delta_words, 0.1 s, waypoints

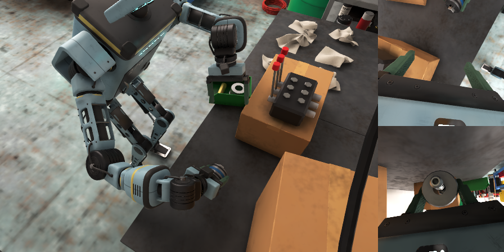R 93 789 398, 54 61 59, -78 10 61, 63. L 136 640 600, 14 90 -42, -91 29 31, 110. Camera 870, 0 80 61, 100 0 0

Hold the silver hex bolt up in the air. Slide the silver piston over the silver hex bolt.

R right 5 down 37 near 14 tipaway 1 cw 2 tipleft 3 close 10 L away 1 tipaway 0
